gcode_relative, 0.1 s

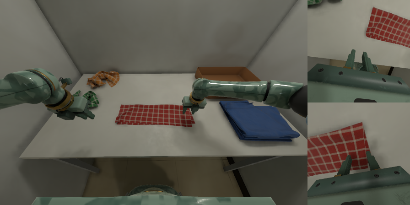R 518 -211 47, 7 2 -100, -3 -100 -3, 45. L 397 281 183, 20 -9 -98, -2 -100 9, 22. Base. Head 0 49. Camera 151 0 554, 66 0 -75, 0 -100 0

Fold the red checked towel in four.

G4 P0
